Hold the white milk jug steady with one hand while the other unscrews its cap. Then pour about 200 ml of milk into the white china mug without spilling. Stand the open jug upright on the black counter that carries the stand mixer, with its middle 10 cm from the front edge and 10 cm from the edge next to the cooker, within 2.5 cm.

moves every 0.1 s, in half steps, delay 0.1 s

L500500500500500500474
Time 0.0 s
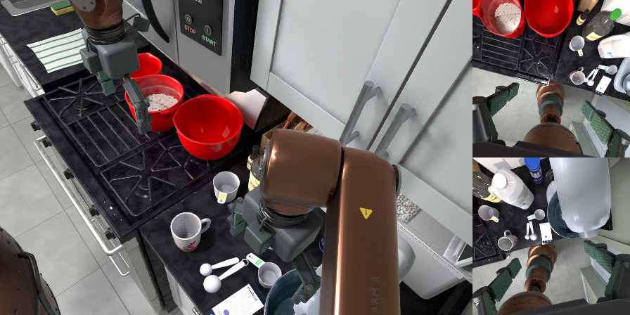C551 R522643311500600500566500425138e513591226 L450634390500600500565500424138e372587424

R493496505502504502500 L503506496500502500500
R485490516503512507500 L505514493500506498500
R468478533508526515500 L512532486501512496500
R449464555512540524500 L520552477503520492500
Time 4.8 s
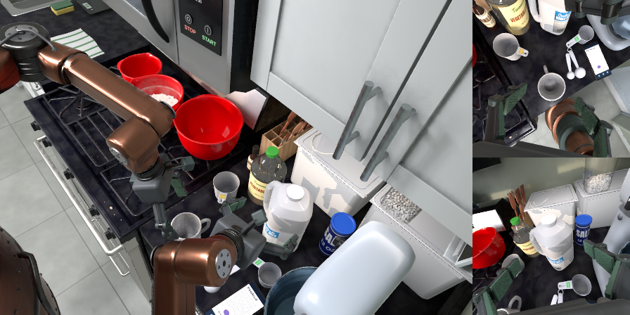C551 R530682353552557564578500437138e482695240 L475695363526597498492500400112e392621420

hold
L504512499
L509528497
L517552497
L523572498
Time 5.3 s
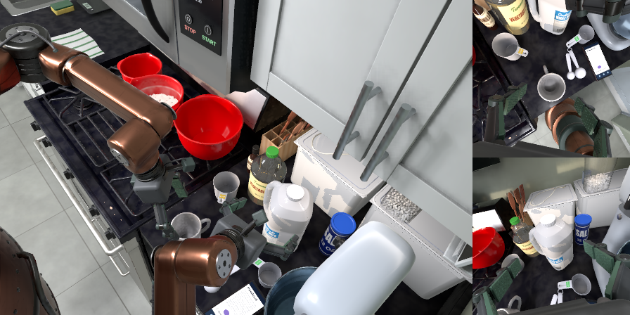C551 R531682353552557564578500437138e482695240 L476697363526597498492500400112e393623419

L525582498
L523580498
L516564499
L512546498
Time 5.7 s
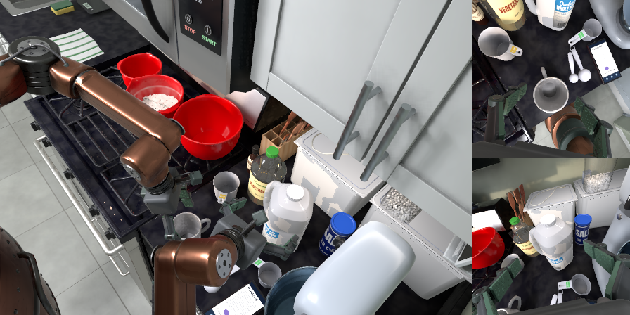C551 R531682353552557564578500437138e482695240 L480708362525597498492500400112e396629417

L506526499
hold
hold
hold
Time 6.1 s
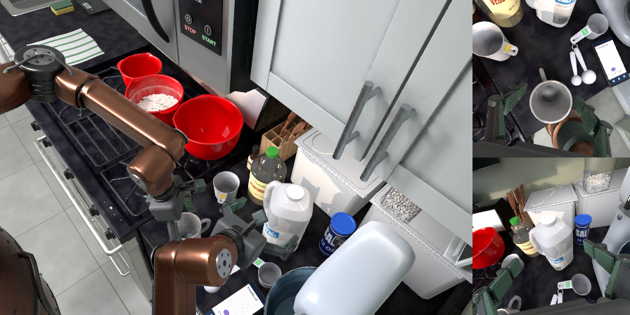C551 R531682353552557564578500437138e482695240 L481714362526597498492500400112e397632416

hold
L500500500500500500460
L500500500500500500460
L500500500500500500460
L498500500500500500460
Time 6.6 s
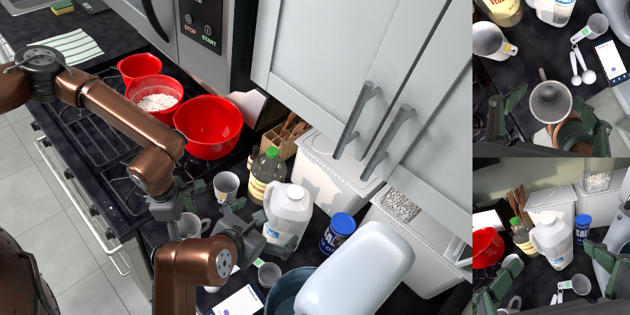C551 R531682353552557564578500437138e482695240 L481714362526597498492500400105e397633416

L498500500500500500465
hold
hold
L500498500
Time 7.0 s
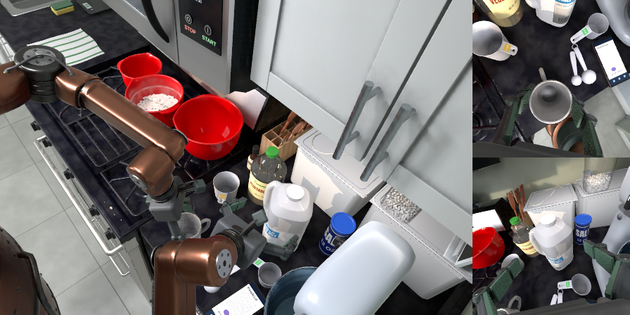C551 R531682353552557564578500437138e482695240 L481715362526597498492500400078e397633416

hold
hold
hold
hold
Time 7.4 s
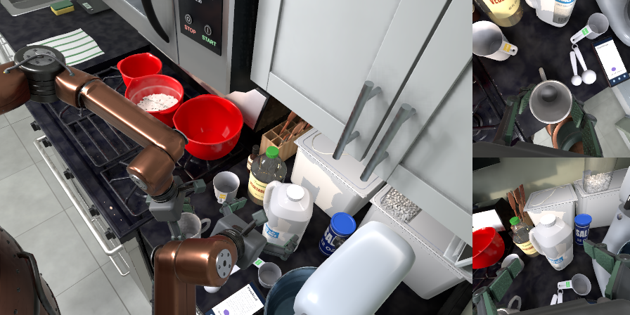C551 R531682353552557564578500437138e482695240 L481715362526597498492500400078e397633416

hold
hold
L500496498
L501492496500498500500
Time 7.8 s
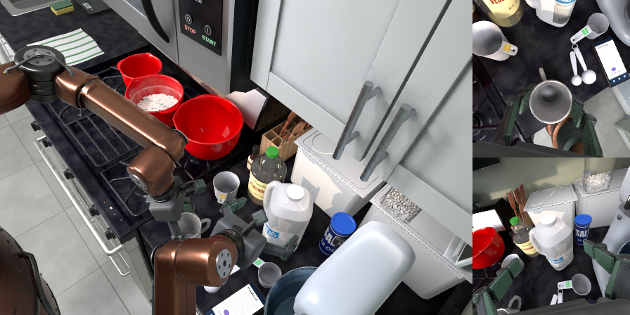C551 R531682353552557564578500437138e482695240 L481715362526597498492500400077e397633416

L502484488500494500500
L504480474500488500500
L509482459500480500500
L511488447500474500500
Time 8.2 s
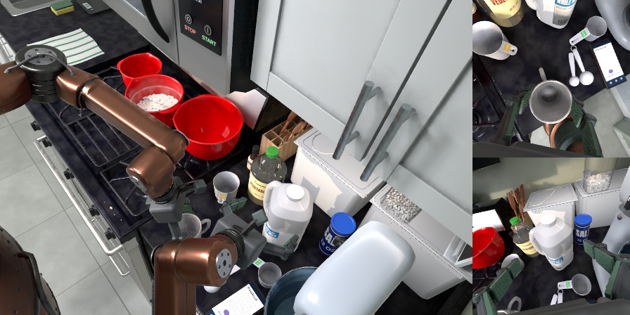C551 R531682353552557564578500437138e482695240 L482712359526597499498500400079e400632414

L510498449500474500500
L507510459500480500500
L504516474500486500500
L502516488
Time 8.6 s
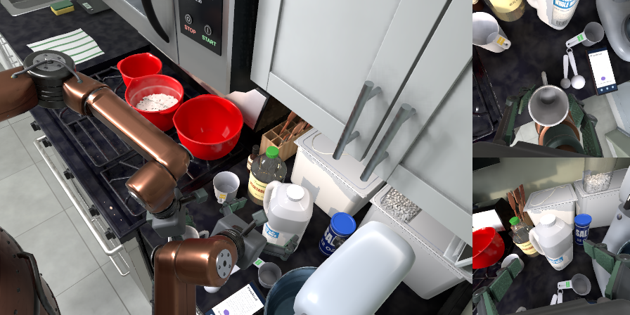C551 R531682353552557564578500437138e482695240 L484713352526597503511500401080e406632410

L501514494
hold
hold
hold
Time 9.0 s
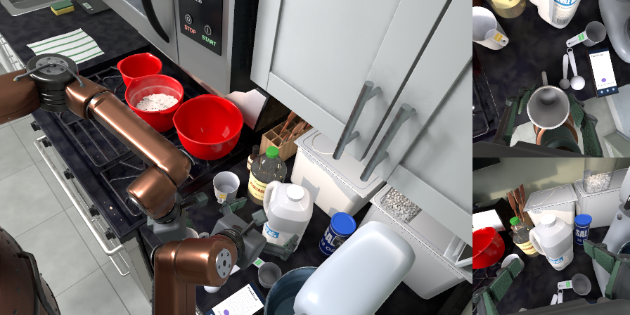C551 R531682353552557564578500437138e482695240 L484714351525597503512500401080e406633409

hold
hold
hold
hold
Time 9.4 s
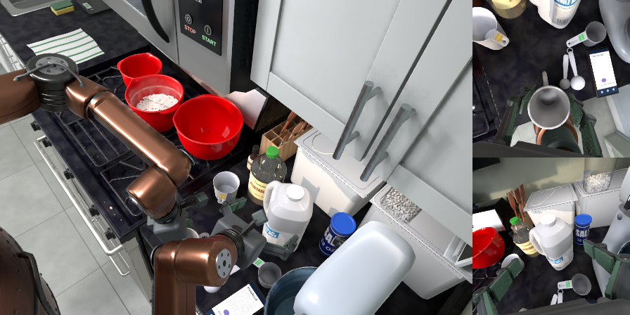C551 R531682353552557564578500437138e482695240 L484714351525597503512500401077e406633409

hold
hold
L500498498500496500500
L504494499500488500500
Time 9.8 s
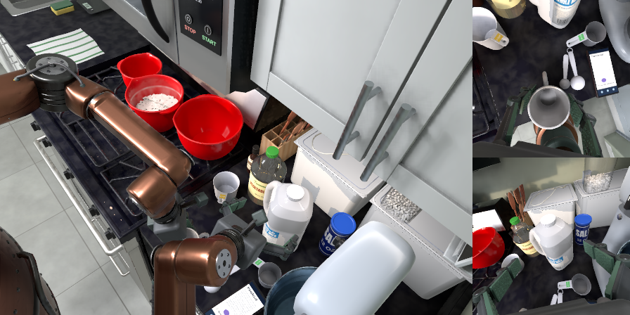C551 R531682353552557564578500437138e482695240 L484714351525597503512500401076e406633409

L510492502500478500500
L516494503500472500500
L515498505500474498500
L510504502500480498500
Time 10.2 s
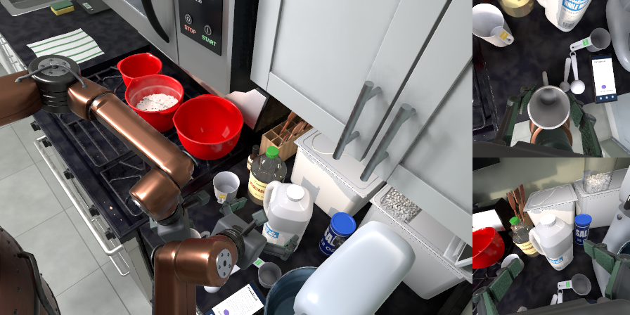C551 R531682353552557564578500437138e482695240 L486714351525597507525500403076e408633407

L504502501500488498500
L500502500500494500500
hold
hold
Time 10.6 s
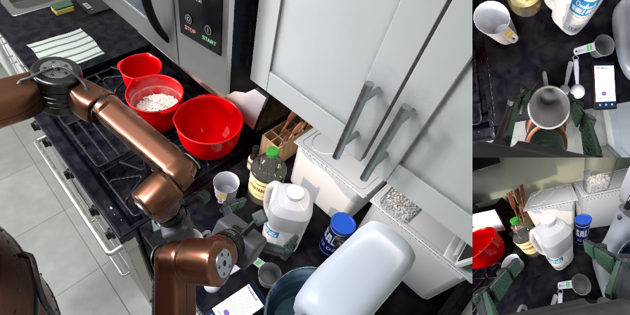C551 R531682353552557564578500437138e482695240 L486714352525597508530500405076e409633406

hold
R509508508500496500500 L500500500500500500529
R523520518500492500500
R545540536500484500500
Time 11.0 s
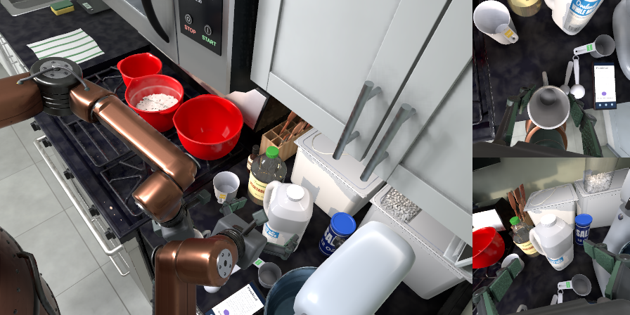C551 R532683354551557564579500438138e483694240 L486714352524597508530500405083e409633406

R563556551500478500500 L500500500
R569566560500476500500
R567568561500478500500 L500494500
R556566556 L496468499
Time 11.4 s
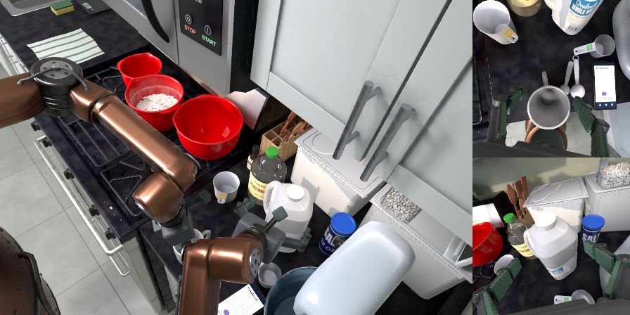C551 R542693363542558570586500448138e487691241 L486714352524597508530500405105e409633406

R543560549 L494438499
R528546539 L490414496
R518532527 L488410496
R510518516 L492432499
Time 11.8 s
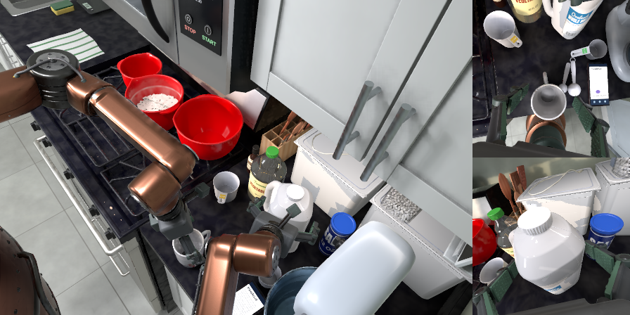C551 R548701370540558571587500451138e487691246 L485703351525597508530500405105e409626408

L496462497500500500500
L498486500
hold
hold
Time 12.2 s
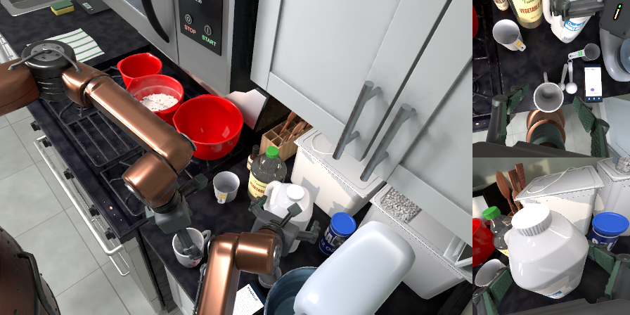C551 R549702371540558571587500451138e487691247 L485698351525597508530500405105e409624408

hold
R498500500500500500460 L500500500500500500460
L500500500500500500460
L500500500500500500460
hold
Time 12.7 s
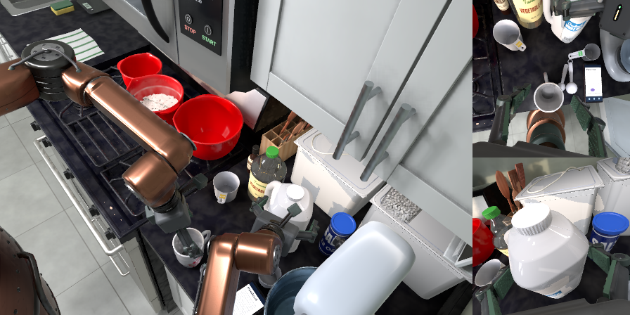C551 R549702371540558571587500451125e487691247 L485698351525597508530500405090e409624408

hold
hold
hold
hold
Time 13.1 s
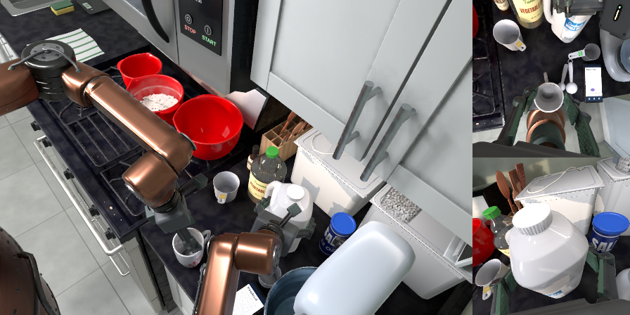C551 R548702371540558571587500451111e487691247 L485698351525597508530500405064e409624408

hold
hold
hold
hold
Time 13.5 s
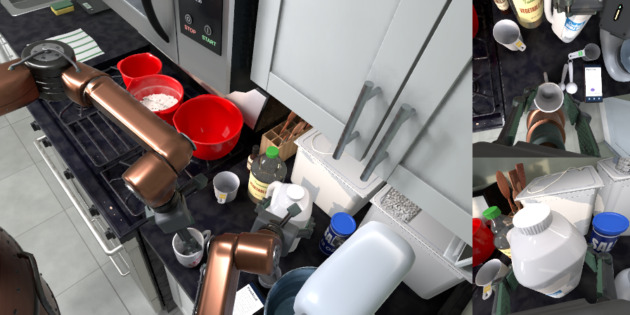C551 R548702371540558571587500451108e487691247 L485698351525597508530500405064e409624408

hold
hold
R500492500 L500492500497500504500
R498476500500498500500 L498478500496500512500
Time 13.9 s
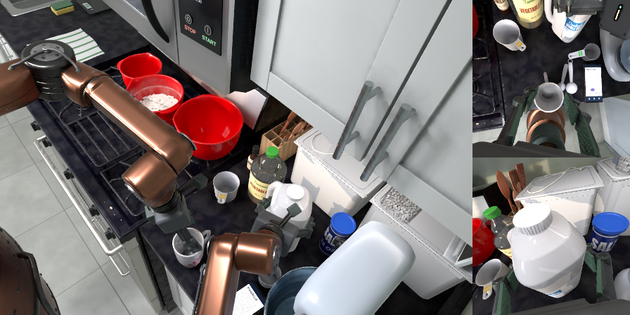C551 R548702371540558571587500451107e487691247 L485698351524597508530500405064e409624408

R491450492500496500500 L498450500493500521500
R477418482500492500500 L496420497491500533500
R453400466502488498500 L496390497488500537500
R424410445502482498500 L495372495491500531500
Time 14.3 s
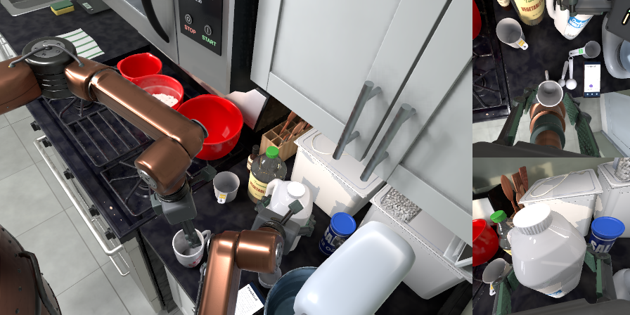C551 R546694369537559572589500454107e490688244 L485688351510599503531500405064e412619405

R404436430504476499500 L496362497493500521500
R388462417504472499500 L499360496
R382480414504472499500 L509368493
R382488414502472498500 L528382490
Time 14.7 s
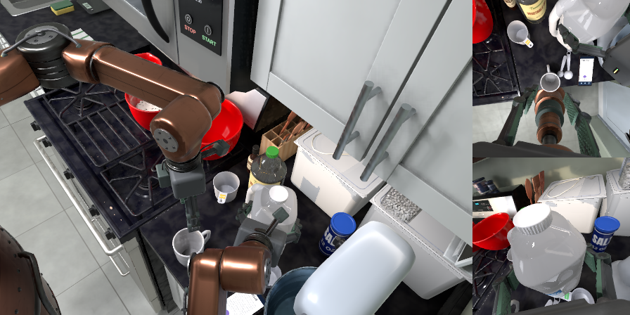C551 R530688356527558577594501466107e489688228 L485666351501600500530499405064e415608402

R395492424502474498500 L557406483
R418494440502480498500 L589430476
R445494461502486498500 L608454471
L616470470
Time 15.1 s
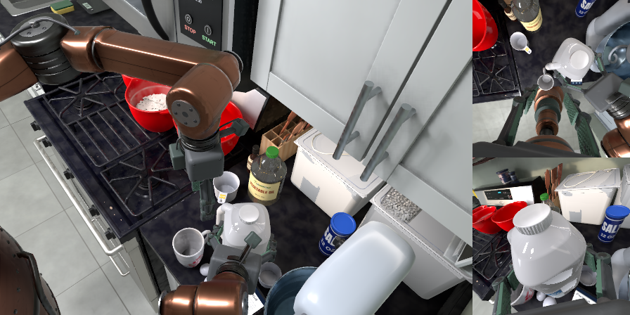C551 R515688346519558579597500477107e484687214 L497652348500600499531499405064e423600391

L605484474
L582494481
R496490499 L553500486
hold
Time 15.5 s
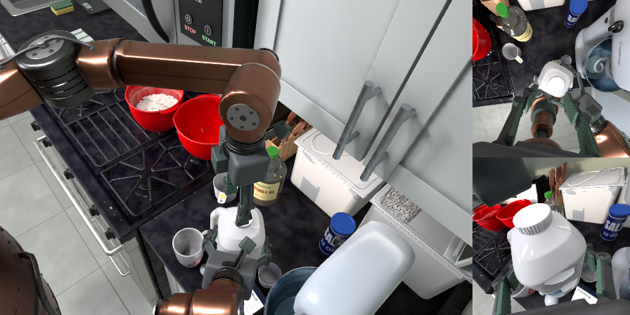C551 R514688345517557580598500479107e484687212 L512650344499600499530499405064e432598374

hold
L502500500
R496494499
hold
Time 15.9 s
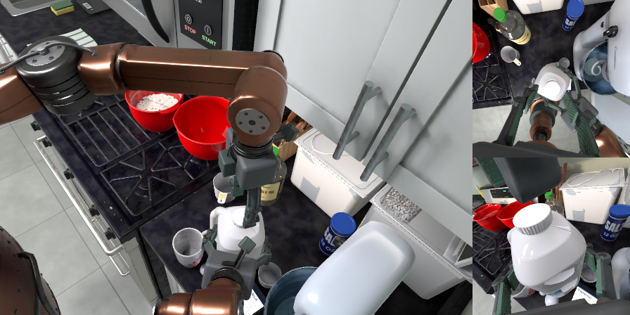C551 R514688345518557580598500479107e484687212 L514651344500600500531500405064e432598372

hold
hold
R496492497
L496498499
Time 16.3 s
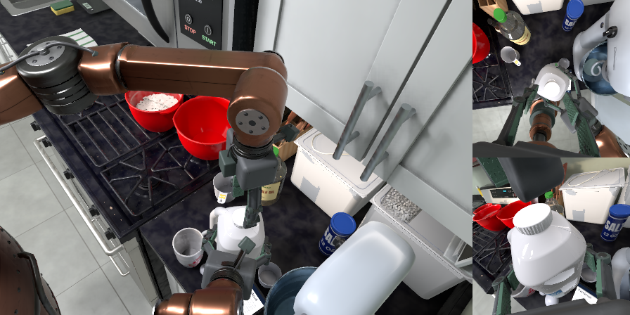C551 R514688345517557580598500479107e484687212 L514651344500600500531500405064e432598372

R496492497
hold
hold
hold
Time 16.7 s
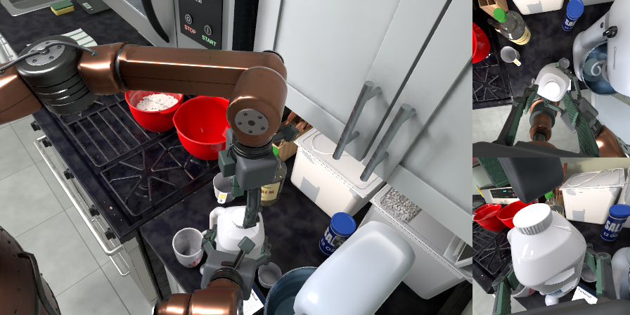C551 R514688345518557580598500479107e484687212 L514651344500600500531500405064e432598372

R496494499500500500505 L498508500
L500520498
L501536496
L501546496
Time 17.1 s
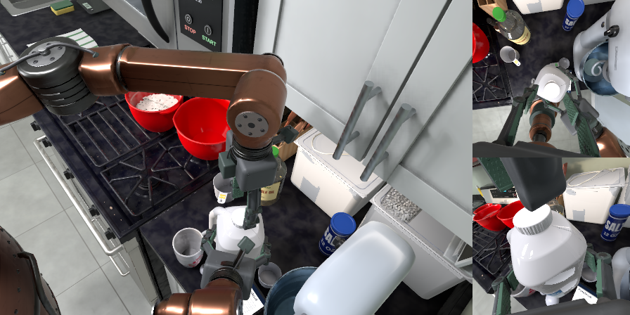C551 R514688345517557580598500479108e484687212 L514653344500600500531500405064e432600372

L501542496
L498532498
L498518500
hold
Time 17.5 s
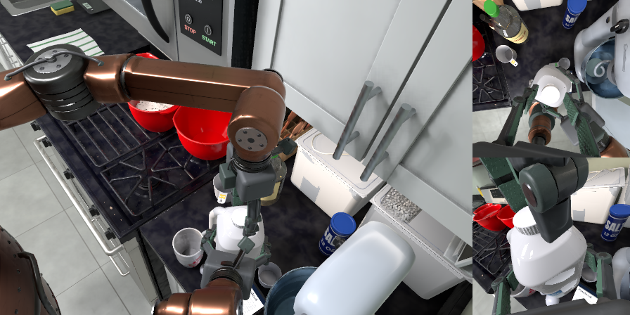C551 R514688345517557580598500479108e484687212 L514659343500600500531500405064e433603373

hold
hold
L498498500500500500464
hold
hold
